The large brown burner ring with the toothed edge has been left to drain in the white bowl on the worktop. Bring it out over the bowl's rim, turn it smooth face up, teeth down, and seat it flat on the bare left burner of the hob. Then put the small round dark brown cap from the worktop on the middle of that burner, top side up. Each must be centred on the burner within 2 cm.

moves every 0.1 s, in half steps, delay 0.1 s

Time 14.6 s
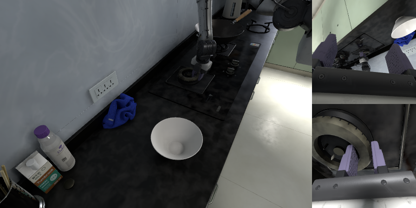C543 R547653457488599509578515439029e554534488 L608598313465589529406468485094e696590277

R498506501
hold
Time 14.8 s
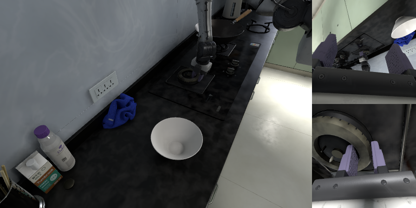C543 R548655457488599509578515440029e553535488 L608598313465589529406468485094e696589277

R500500500
hold
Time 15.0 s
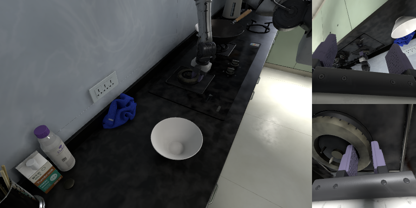C543 R547655457488599509578515440029e553535488 L608598313465589529406468485094e696590277

hold
R500500500500500500523
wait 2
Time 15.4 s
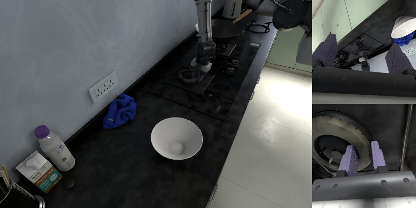C543 R547655457488599509578515440029e553536488 L608598313465589529406468485094e696590277

hold
hold
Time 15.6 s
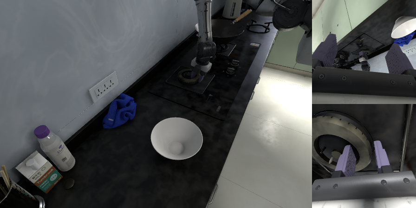C543 R547655457488599509578515440042e553536488 L608598313465589529406468485094e696589277

hold
hold
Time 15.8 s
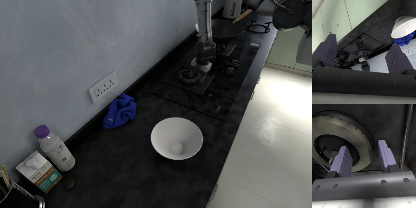C543 R547655457488599509578515440052e553536488 L608598313465589529406468485094e696590277

hold
R500494500
R499484498
R493476490504496500500
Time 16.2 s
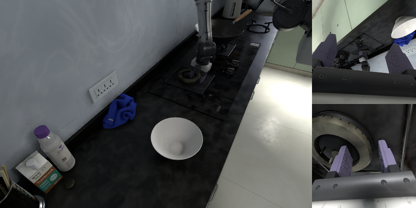C543 R547655457488599509578515440052e553535488 L608598313465589529406468485094e696590277

R485474479509488500500
R475478464513482503500e489504488
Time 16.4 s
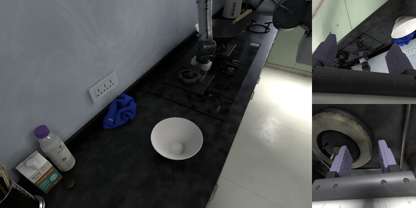C543 R547652456488599510579516441052e554533487 L608598313465589529406468485094e696590277

R464484451518476504500
R455488442521472505500
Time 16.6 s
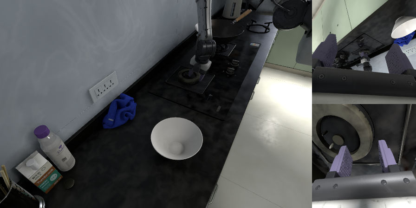C543 R544650453487598514583519447052e553533486 L608598313465589529406468485094e696590277

R448490441522470504500
R443490441522468504500
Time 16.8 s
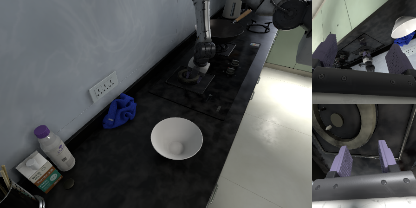C543 R539648447483597520587524457052e549536484 L608598313465589529406468485094e696590276

R440490443522468504500
R436492445521470502500
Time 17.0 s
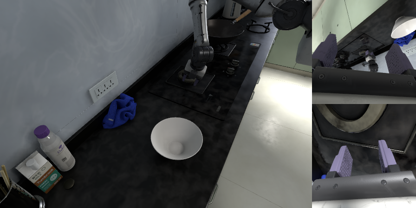C543 R533647440479594526591528470052e546541481 L608598313465589529406468485094e696590276

R432492445521470502500
R429492444523470502500
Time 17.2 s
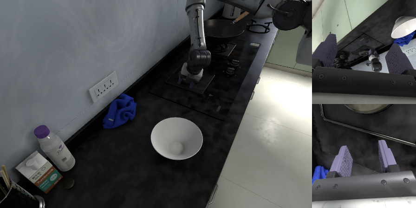C543 R526646434475592531594531483052e542547479 L608598313465589529406468485094e696590276

R428494443523470502500
R425494442521468502500
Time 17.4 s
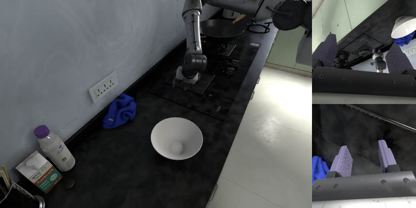C543 R519645429471589536595532497052e539555477 L608598313465589529406468485094e696590276

R425494442521468502500
R424492440521468501500
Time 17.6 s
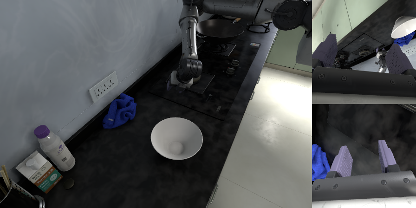C543 R511645422467586539594532510052e537564474 L608598313465589529406468485094e696590276

R423494438522468500500
R422494436522468500500e486578442
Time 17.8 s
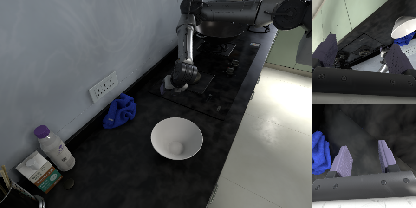C543 R503644416463583542592530524052e535574471 L608598313465589529406468485094e696590276

R426494434522468500500e487566435
R426492430521468501500e488560428
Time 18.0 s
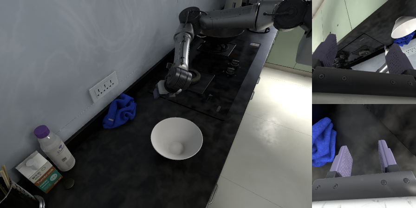C543 R494643409459580544589526537052e534583465 L608598313465589529406468485094e696590276

R428494429522468500500e489548425
R429492426522468500500e489540418
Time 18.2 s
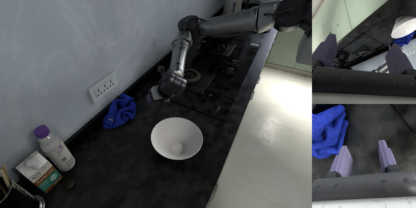C543 R486642402454576545584522549052e533589457 L608598313465589529406468485094e696590277

R430490421522468500500
R436492418521468498500
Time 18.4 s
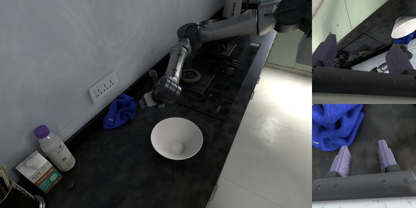C543 R479642394450573546579516560052e531594448 L608598313465589529406468485094e696590276

R440492418521468498500
R448492425520472499500
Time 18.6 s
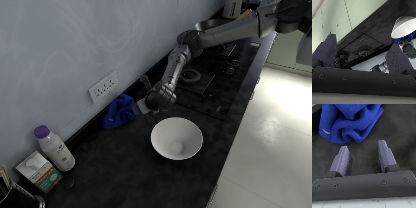C543 R472641386446570546571510569052e531597438 L608598313465589529406468485094e696590276

R459492438515478499500
R472494458509484500500
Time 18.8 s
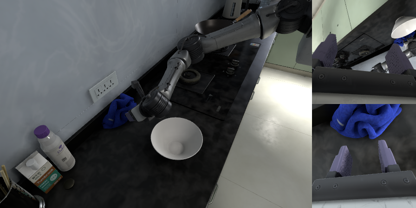C543 R466640378442568546564503577052e530598429 L608598313465589529406468485094e696590276

R486498482
hold
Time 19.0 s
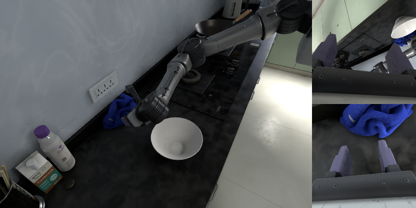C543 R463639373440566545560499580052e531598423 L608598313465589529406468485094e696590276

hold
hold
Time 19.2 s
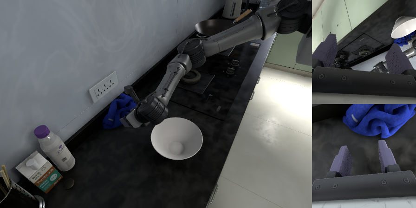C543 R463639372439566544559499581052e531598422 L608598313465589529406468485094e696590276

B503500500
B511500500
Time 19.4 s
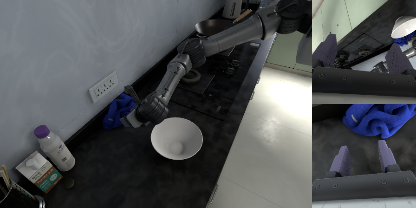C543 R463639372439566544559500581052e531598423 L608598313465589529406468485094e696590276

B523500500
B535500501
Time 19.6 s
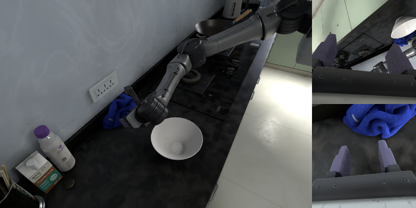C543 R462640372439566544559500581052e530598421 L608598312465589529406468485094e695590275

B545500501
B554500501
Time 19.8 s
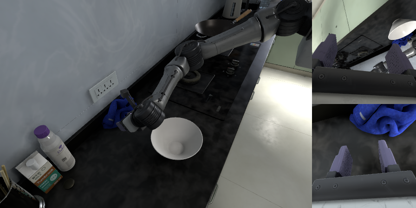C543 R458640366439566544558500581052e526598415 L604598306465589529406468485094e691590269

B560500501
B564500501
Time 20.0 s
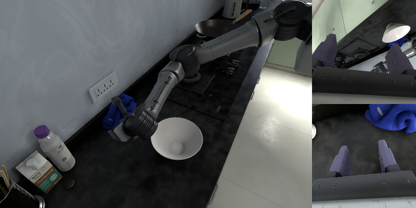C543 R452639355439566544558500581052e520598406 L598598296465589529406468485094e685590260

R498498496 B565500501
B565499501
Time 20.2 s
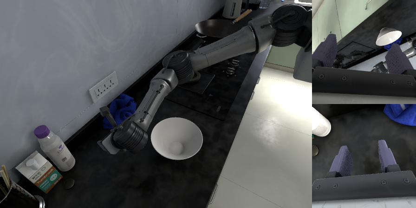C543 R445639343439566544558500581052e512598394 L591598284465589529406468485094e678590248

R500500500 B561499501
B556500501
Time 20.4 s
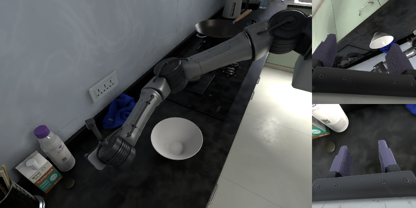C543 R437639330439566544558500581052e505598381 L583598272465589529406468485094e671590236

B548500501
B539500501
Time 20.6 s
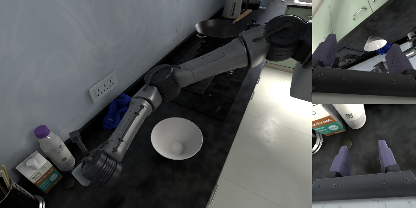C543 R430639320439566544558500581052e498598371 L576598261465589529407468485094e664590226

B528500501
B516500500
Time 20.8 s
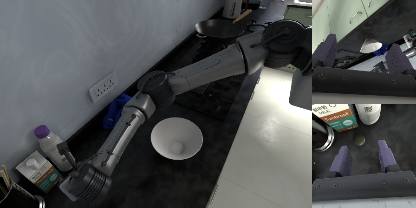C543 R425639311439566543558500582052e493598363 L571598253465589529407468485094e660590218

hold
hold
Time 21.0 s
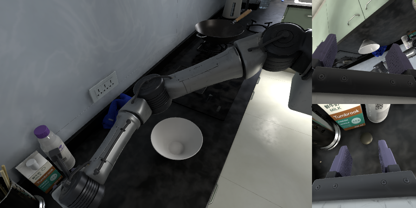C543 R423639308439566543558500582052e491598359 L569598250465589529407468484094e657590215

hold
hold
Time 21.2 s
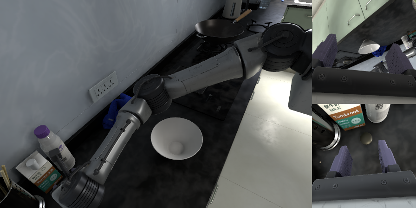C543 R423639308439566544558500582052e491598359 L570598251465589529406468484094e657590215

hold
hold
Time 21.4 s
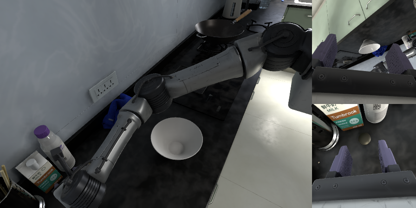C543 R424639309439566544558500582052e491598360 L570598251465589529406468484094e658590215

hold
R488516508
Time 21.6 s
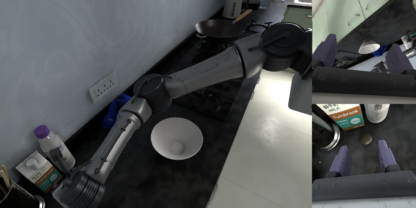C543 R423639308439566544558500582052e491598359 L570598251465589529407468484094e657590215

R477532516
R467548523
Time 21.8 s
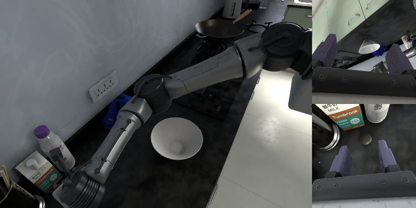C543 R422640309439566544558500582052e491598359 L570598251465589529406468484094e657590215

R460556527
R463556525
